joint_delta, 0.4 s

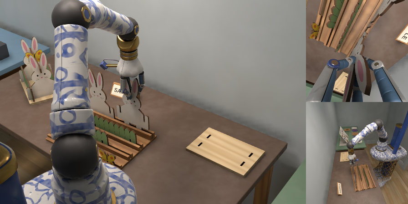R joints -41 40 -27 88 21 58 9, 533 202 972, -2 1 -100, 100 -1 -2, 0, tips 0 -11 146, 5 5 146, -5 5 145. Torso joints 575. Base. Camera -432 -584 1765, 67 49 -56, 56 -83 -4

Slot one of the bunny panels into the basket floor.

R561457521499456536335543t500531477i466478463m535478463 B500500500
